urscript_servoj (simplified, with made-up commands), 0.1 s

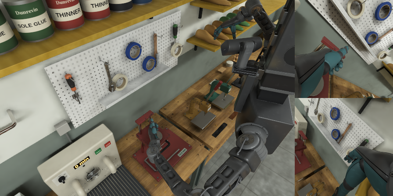R joints 47 117 15 113 -55 100 -152, 256 -381 815, 0 0 -100, 100 0 0, 96, tips 15 -12 123, 21 106 124, 4 106 125, -13 107 122. L joints 55 62 -77 101 -13 33 166, 504 112 418, -33 -93 -13, -94 33 7, 0, tips 64 -96 80, 23 -64 95, 5 -66 100, -13 -62 95. Torso joints 617. Base. Camera 255 823 1366, 31 -66 -68, -92 -38 -5
right: servoj([0.8166, 2.0368, 0.2579, 1.9799, -0.9637, 1.7513, -2.6544])
right: rq_move(0)
right: set_thumb([0.015, -0.012, 0.123])
right: set_index([0.021, 0.106, 0.124])
right: set_middle([0.004, 0.106, 0.125])
right: set_ring([-0.013, 0.107, 0.122])
left: servoj([0.9583, 1.0862, -1.3352, 1.7608, -0.2234, 0.5761, 2.8885])
left: rq_move(255)
left: set_thumb([0.064, -0.096, 0.080])
left: set_index([0.023, -0.064, 0.095])
left: set_middle([0.005, -0.066, 0.100])
left: set_ring([-0.013, -0.062, 0.095])
set_torso([0.617])
set_base([0.000, 0.000, 0.0000])

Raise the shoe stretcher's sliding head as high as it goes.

right: servoj([0.8134, 2.0395, 0.2602, 1.9773, -0.9629, 1.7509, -2.6563])
left: servoj([0.9175, 1.2269, -1.3307, 1.9428, -0.1603, 0.4404, 2.7308])
left: set_index([0.022, -0.064, 0.095])
